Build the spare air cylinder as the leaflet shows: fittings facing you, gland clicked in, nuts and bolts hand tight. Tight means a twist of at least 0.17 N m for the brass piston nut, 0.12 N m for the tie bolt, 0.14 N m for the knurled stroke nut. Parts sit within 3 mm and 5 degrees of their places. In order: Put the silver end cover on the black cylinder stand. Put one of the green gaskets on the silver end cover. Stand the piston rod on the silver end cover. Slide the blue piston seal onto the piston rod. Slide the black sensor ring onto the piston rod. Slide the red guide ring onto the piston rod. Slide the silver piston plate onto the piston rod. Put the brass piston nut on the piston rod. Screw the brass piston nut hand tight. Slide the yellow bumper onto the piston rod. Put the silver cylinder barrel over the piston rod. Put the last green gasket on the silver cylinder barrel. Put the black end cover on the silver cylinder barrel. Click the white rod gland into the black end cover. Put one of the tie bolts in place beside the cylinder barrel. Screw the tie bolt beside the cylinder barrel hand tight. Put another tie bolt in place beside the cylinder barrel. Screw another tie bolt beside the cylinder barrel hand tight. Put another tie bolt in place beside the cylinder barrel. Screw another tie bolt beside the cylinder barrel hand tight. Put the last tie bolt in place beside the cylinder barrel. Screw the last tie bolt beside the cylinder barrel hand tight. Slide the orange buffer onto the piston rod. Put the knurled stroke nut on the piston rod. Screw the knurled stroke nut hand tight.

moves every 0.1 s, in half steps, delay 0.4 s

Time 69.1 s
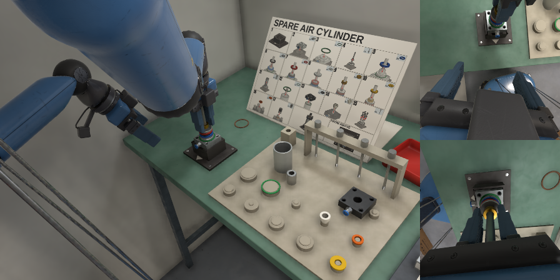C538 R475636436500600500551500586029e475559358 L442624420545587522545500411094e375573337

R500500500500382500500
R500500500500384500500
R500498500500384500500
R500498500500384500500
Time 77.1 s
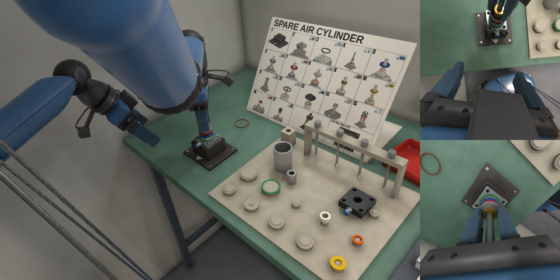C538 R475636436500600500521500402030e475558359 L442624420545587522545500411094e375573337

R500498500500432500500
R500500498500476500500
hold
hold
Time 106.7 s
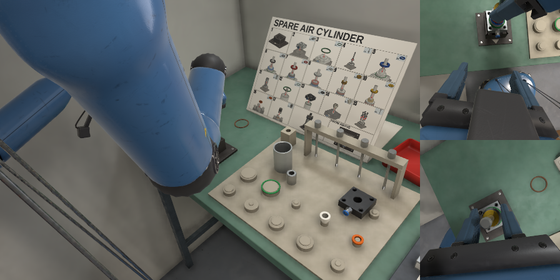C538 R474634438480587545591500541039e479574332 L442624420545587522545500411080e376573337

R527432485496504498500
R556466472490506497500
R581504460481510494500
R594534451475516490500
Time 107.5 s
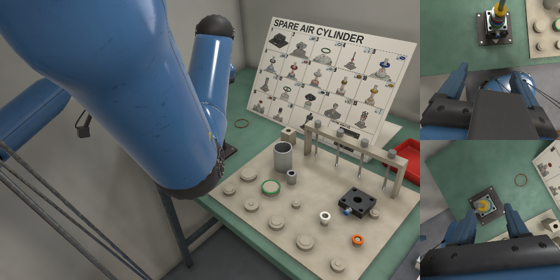C538 R487617431486591538594500535061e482574331 L442624420545586522545500411080e376573337

R591544449471516493500
R580540454473516495500
R551536469482512496500
R523532486489506495500
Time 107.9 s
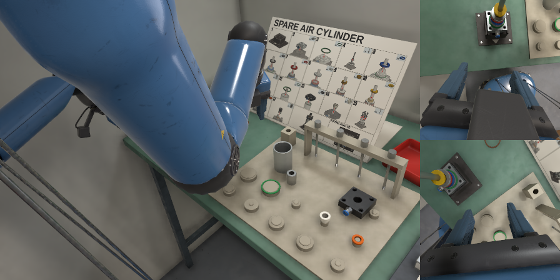C538 R509627419495598517598501522061e488573333 L442624420545586522545500411080e376573337

R506520495
hold
R500500500500500500500
R500498500
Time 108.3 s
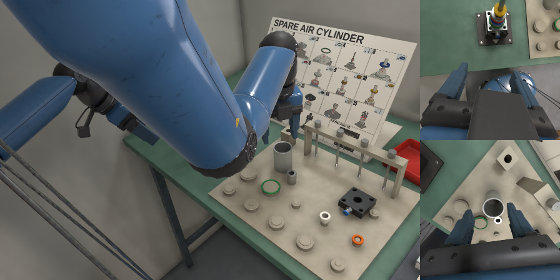C538 R524636411499600501599500512061e492570337 L442624420545587522545500411080e376573337

R500500500
R500512500
R500524498
R500534500500500502500
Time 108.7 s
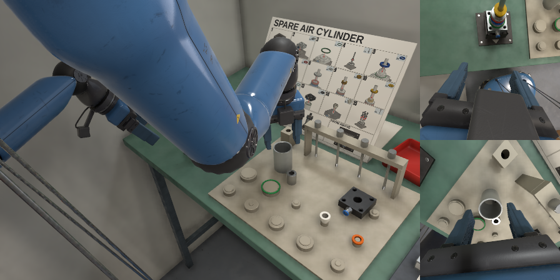C538 R524638410500600500599500512061e492570337 L442624420545586522545500411080e376573337

R500540500
R502534500
R502524500
R500512500
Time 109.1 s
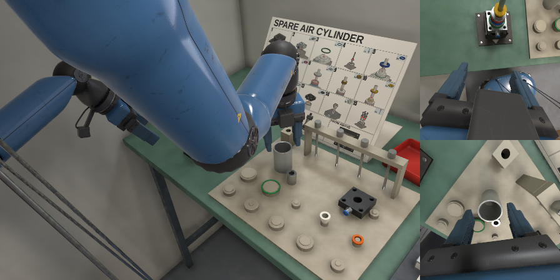C538 R524641410500600500599500512061e493570338 L442624420545587522545500411080e376573337

hold
hold
R500500500500500500480
R500500500
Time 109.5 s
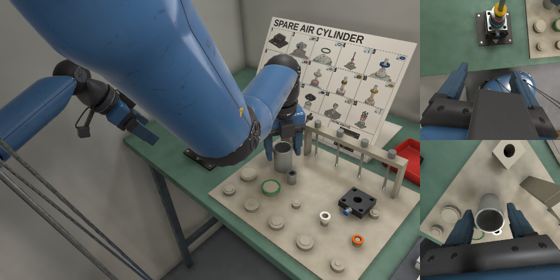C538 R524648410499600500599501512061e493569339 L442624420545587522545500411080e376573337

hold
hold
hold
hold
R498496500
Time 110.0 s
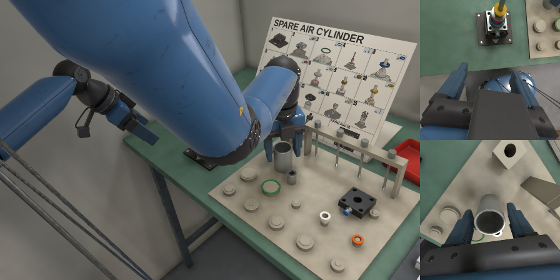C538 R524648410499600500599501512051e493569340 L442624420545587522545500411080e376573337

R494484503500500500491
R485468508
R468448517500494500500
R450434525500488500500
R441426530500484500500
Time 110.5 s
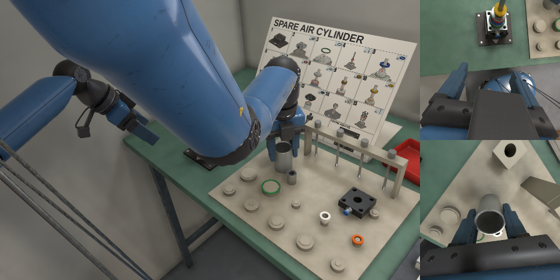C538 R524648411499600500599501512047e493569339 L442624420545587522545500411080e376573337

R435422532498482500500
R433420535498480500500
R435420534500480500500
R435422534500480502500
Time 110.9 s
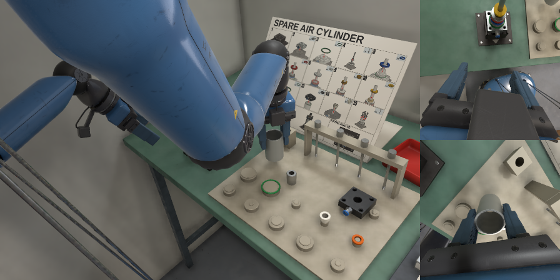C538 R516636415500600500598500518046e489570340 L442624420545587522545500411080e376573337

R433422535500480502500
R431424535500482500500
R429434537500482500500
R425460537498484500500
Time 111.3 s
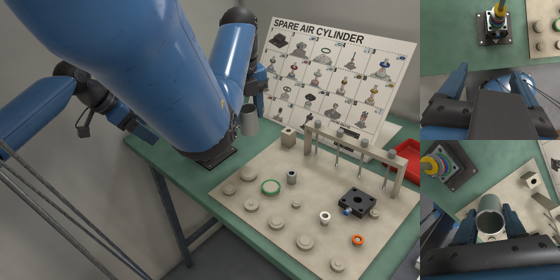C538 R503621421500600500595500530046e486568343 L442624420545587522545500411080e376573337

R427486537498488500500
R445500529500492500500
R464506518502496502500
R483504508502498502500
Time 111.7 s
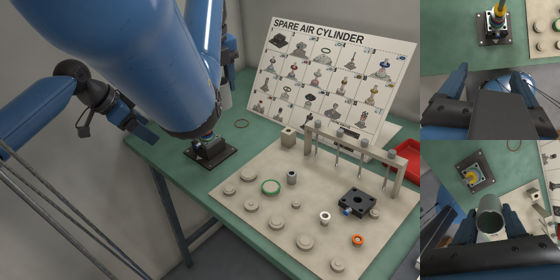C538 R486603431500600500589500545046e479562354 L442624420545587522545500411080e376573337

hold
hold
hold
R500522500
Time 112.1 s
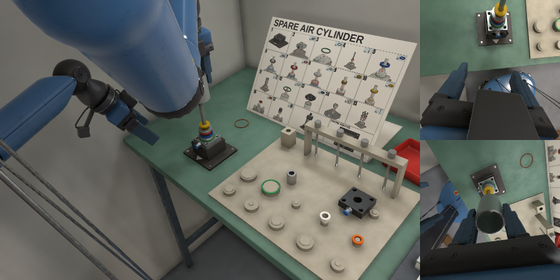C538 R475604436500600500587500550046e476559357 L441624420545586522545499411080e376573337

R500546500
R500564500
R500572500
R500572500
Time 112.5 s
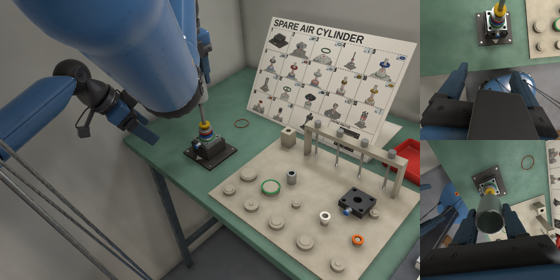C538 R475604436500600500587500550046e476559357 L442624420545587522545500411080e376573337

R498564500
R498546500
R500532500
R500526500
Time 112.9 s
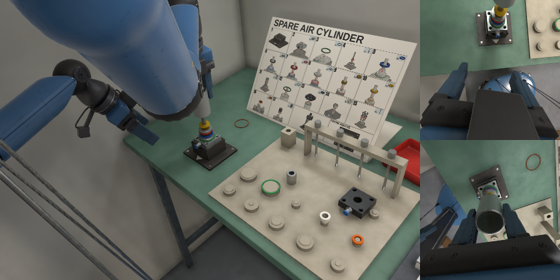C538 R475619436500600499587501550046e476560357 L442624420545587522545500411080e376573337

R500528500
R500528500
R500522500
R500512498
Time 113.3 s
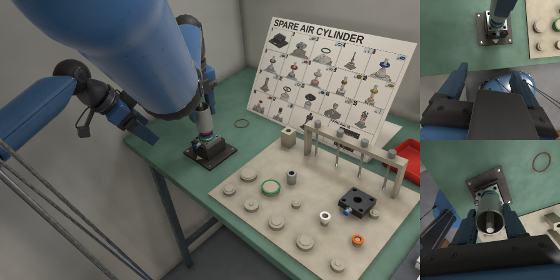C538 R475629436500600500587500550046e476559357 L442624420545587522545500411080e376573337

hold
hold
R500500500500500498514
R500500500500500500510
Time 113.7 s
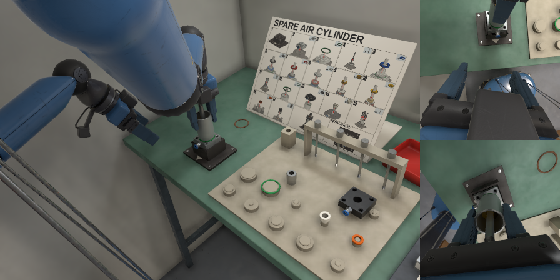C538 R475635436500600500587501550046e476559358 L442624420545587522545500411080e376573337

R500500500500500500500
hold
hold
R500500500
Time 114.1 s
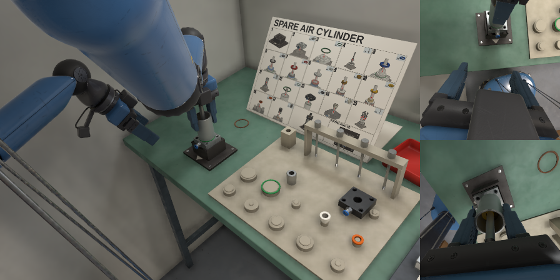C538 R475635436500600500587500550046e475559358 L442624420545586522545500411080e376573337

R500498500
R500480500
R502462498
R507446491500498500500
R518444478500492500505
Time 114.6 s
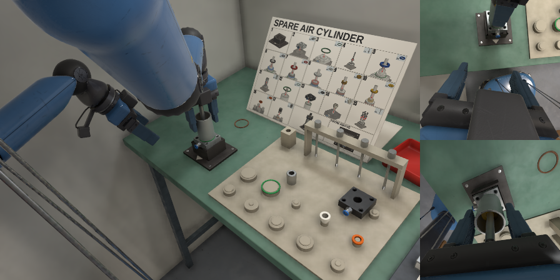C538 R475635436500600500587500550056e475559358 L442624420545587522545500411080e376573337

R538482456500478500500
R558528434498464500500
R567550423498456500500
R567550423500452500500
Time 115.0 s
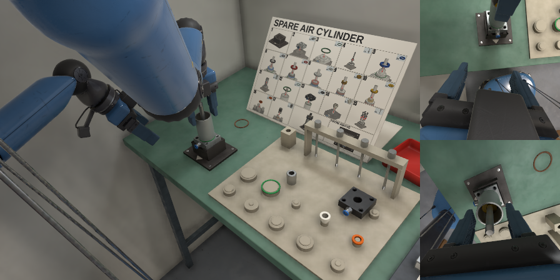C538 R476626435500600500586500551056e476562354 L442624420545586522545499411080e376573337

R565550425500452500500
R565550425500454500500
R565550425500456500500
R565550425500458498500
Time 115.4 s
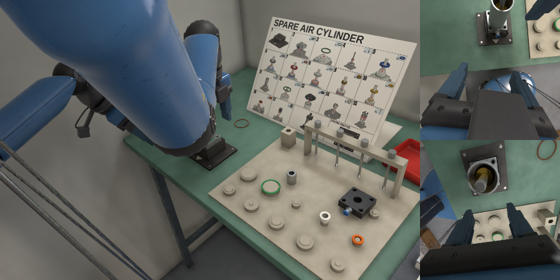C538 R488631421500600500568500573061e481571339 L442624420545586522545499411080e376573337

R560548432500464498500
R552544439500474500500
R538534456500482500500
R523522472500490498500
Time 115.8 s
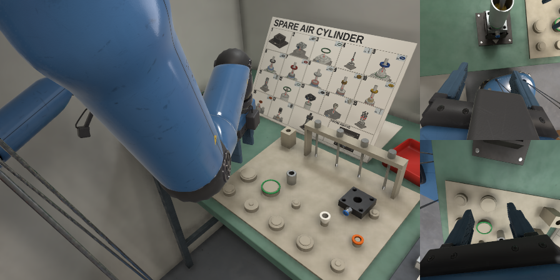C538 R503642404499600500540500592061e483576325 L442624420545586522545499411080e376573337

R511510487500496498500
R504502496
hold
hold
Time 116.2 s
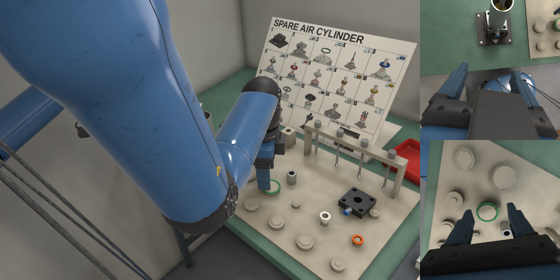C538 R512651393499600501522500598061e484578319 L442624420545586522545500411080e376573337

R500508500498500500500
R500516500
R500518500
R500514500
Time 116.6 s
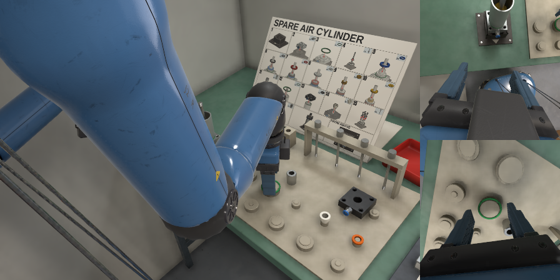C538 R513651391500600500521500598061e484578318 L442624420545586522545500411080e376573337

R500508500
hold
hold
R500498500500500500481
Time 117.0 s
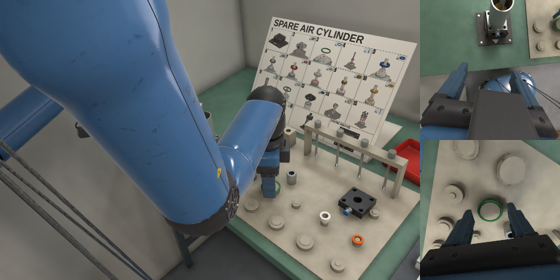C538 R513655391500600499521501598061e484578320 L442624420545587522545500411080e376573337

hold
R500500500
hold
hold
hold
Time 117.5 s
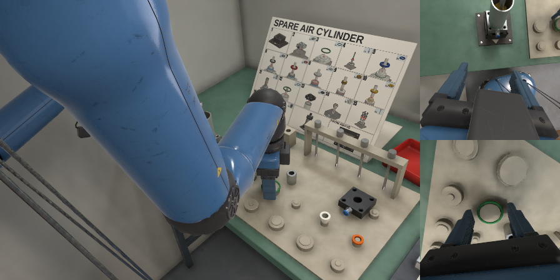C538 R513655391500600499521501598061e484578320 L442624420545586522545500411080e376573337

R500496502500500500495
R495484507
R487470513500498500500
R473454529500494500500
R460440546500488500500
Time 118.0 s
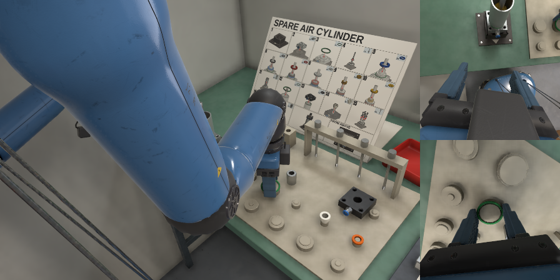C538 R513655391500600499521501598046e484578320 L442624420545586522545500411080e376573337

R451430555500484500500
R447428559500482500500
R447426559498482500500
R447426559498482502500
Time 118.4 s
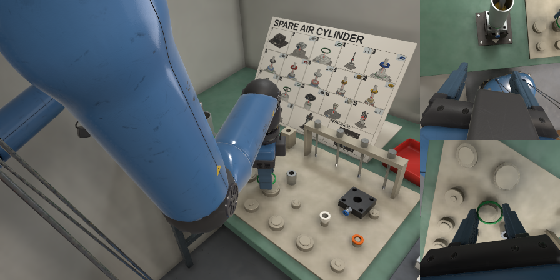C538 R509647396500600500518500598046e483577322 L442624420545587522545500411080e376573337

R447426559500482502500
R447426559500482500500
R446430564500482500500
R444440566500482502500
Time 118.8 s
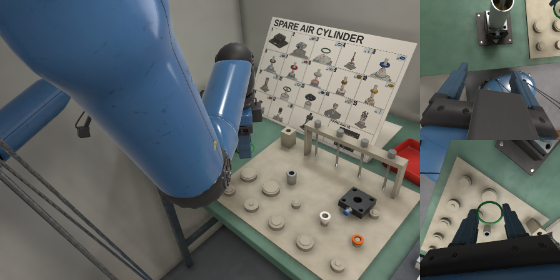C538 R498631409501600499505501600046e482574333 L442624420545587522545500411080e376573337

R442464566500484502500
R444488562500488500500
R456502548502492500500
R473506531
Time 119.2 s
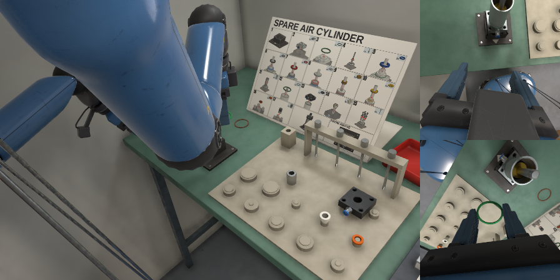C538 R486616423501600499491501600046e479567346 L442624420545587522545500411080e376573337

R489504513
R498502502500500500500
hold
hold
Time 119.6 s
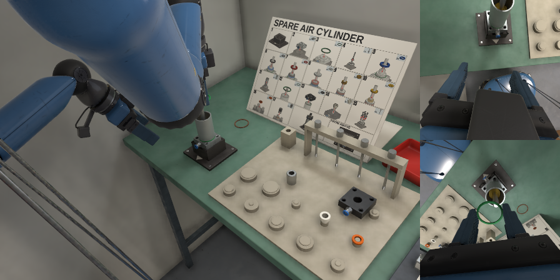C538 R476613435500600499482501598046e476560356 L442624420545587522545500411080e376573337

R500516500
R500534500
R500548500502500502500
R500552500
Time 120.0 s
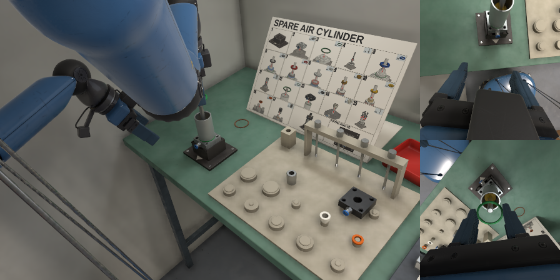C538 R475614436500600499482501598046e475560357 L442624420545587522545500411080e376573337

R500542500
R500524500
R500510500
hold
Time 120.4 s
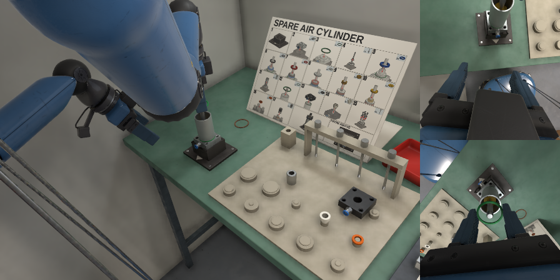C538 R475622436500600500482500598046e476560356 L442624420545586522545500411080e376573337

hold
R500500500500500500514
R500500500500500500510
hold
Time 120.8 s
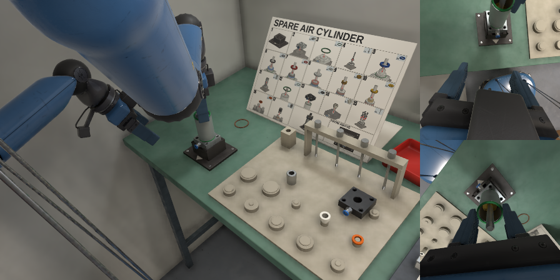C538 R475627436500600500482500598046e476560356 L442624420545586522545500411080e376573337

hold
R500496500
R500478500
R500456498
R502430498
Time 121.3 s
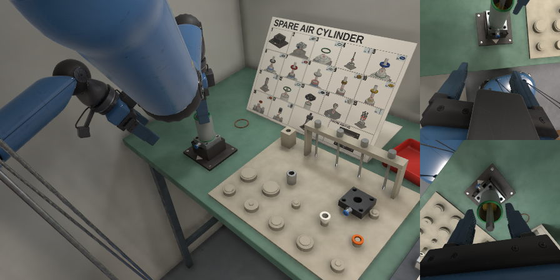C538 R475627436500600500482500598056e476560356 L442624420545587522545500411080e376573337

R509418493500496500514
R542456476500478500500
R578510456498456500500
R595538449498442500500
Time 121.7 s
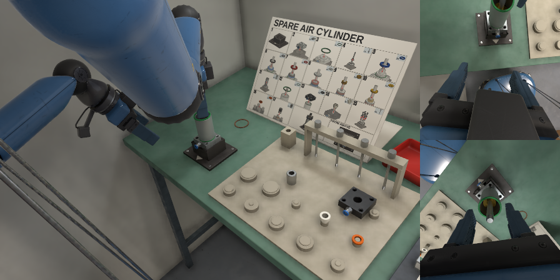C538 R475618436500600501482499598056e476561356 L442624420545587522545500411080e376573337

R597540448500438500500
R597540446500436498500
R595540443500434498500
R589540441500434498500
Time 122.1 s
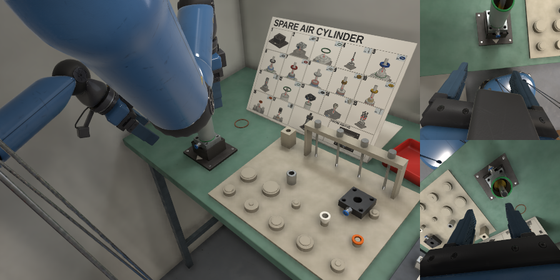C538 R489616428499600500455499589066e481565349 L441624420545586522545499411080e376573337

R589540439500434500500
R586540435500436500500
R586540431500436498500
R584538430500436498500
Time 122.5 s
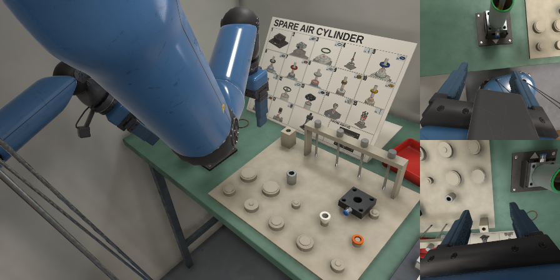C538 R510625416500600500418499557070e487570339 L442624420545586522545500411080e376573337

R581538428500436498500
R579538424500438498500
R575538420500438498500
R575536420500440498500
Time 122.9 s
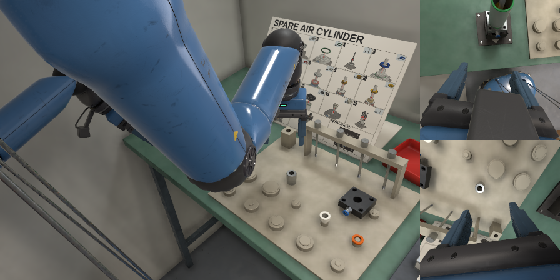C538 R528633401499600500401499512070e492574330 L442624420545586522545500411080e376573337

R575536422498444500500
R573532429498450500500
R570528439500460498500
R554520455500472498500
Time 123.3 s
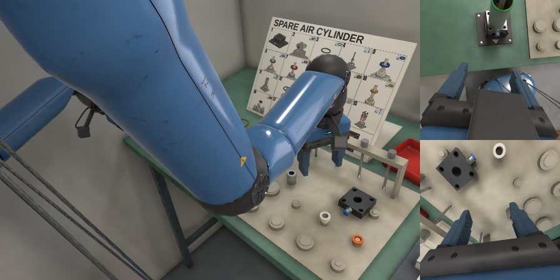C538 R543641386500600500404500471070e494575324 L442624420545586522545500411080e376573337

R536512472500484498500
R517506488500492498500
hold
hold
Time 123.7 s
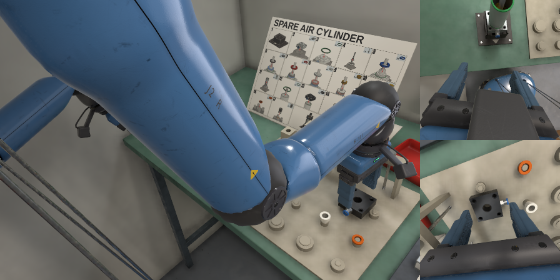C538 R560648370499600500421499439070e500575319 L442624420545587522545500411080e376573337

hold
hold
R500514500500502500500
R500528500
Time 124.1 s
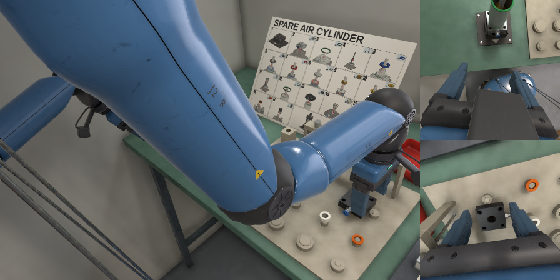C538 R562649368500600500423500436070e501574319 L442624420545586522545500411080e376573337

R500530500
R502526502
R500516500
hold
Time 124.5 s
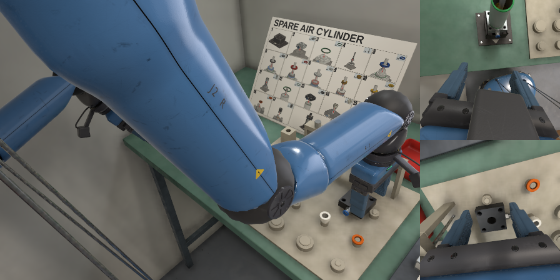C538 R562652368500600500422500437070e501574320 L442624420545586522545500411080e376573337

hold
R500498500500500500460
R500500500500500500460
R500500500500500500460
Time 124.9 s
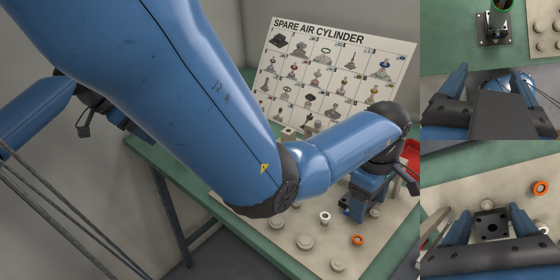C538 R562656368500600500422500437070e502574320 L442624420545587522545500411080e376573337

hold
hold
R500500500500500500460
R500498500500500500490
R500498500500500500490
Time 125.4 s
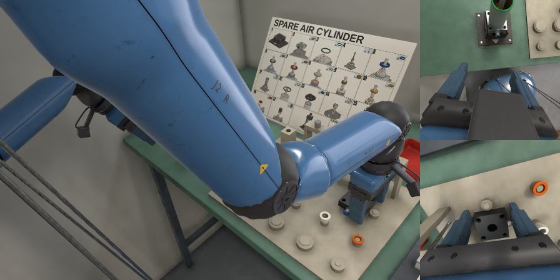C538 R562656368500600500422500437060e502574320 L442624420545587522545500411080e376573337

R500496500500500500490
R500480500
R494462505
R470452523
R444450542
R425452554
